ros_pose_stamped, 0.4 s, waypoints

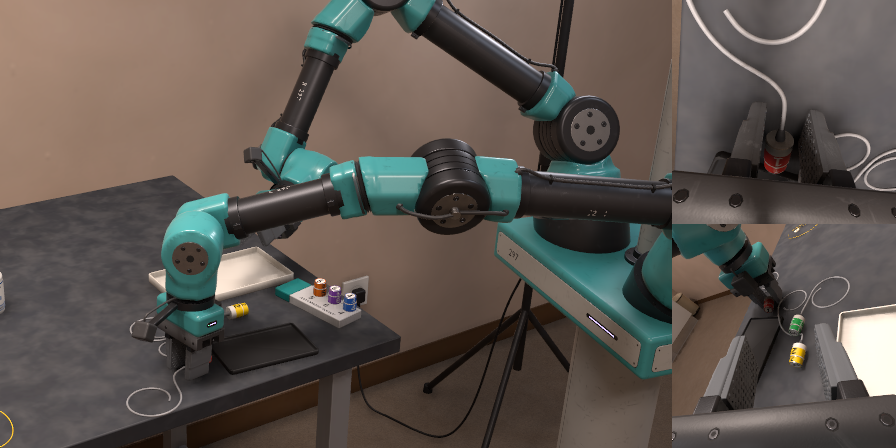R 694 -129 116, 79 58 -22, 50 -80 -33, 50. L 856 69 14, 5 1 -100, 41 -91 1, 31. Camera 1223 1405 875, -37 -83 -41, -92 38 5
right_pose: {position: {x: 0.6937, y: -0.1294, z: 0.1159}, orientation: {x: -0.774, y: -0.112, z: -0.550, w: 0.293}}
right_gripper: {position: 0.0496}
left_pose: {position: {x: 0.8564, y: 0.0687, z: 0.0142}, orientation: {x: -0.977, y: -0.211, z: -0.025, w: 0.002}}
left_gripper: {position: 0.0306}

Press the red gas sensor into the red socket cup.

right_pose: {position: {x: 0.6939, y: -0.1289, z: 0.1160}, orientation: {x: -0.774, y: -0.113, z: -0.550, w: 0.294}}
left_pose: {position: {x: 0.8566, y: 0.0687, z: 0.0161}, orientation: {x: -0.977, y: -0.211, z: -0.025, w: 0.002}}
left_gripper: {position: 0.0319}
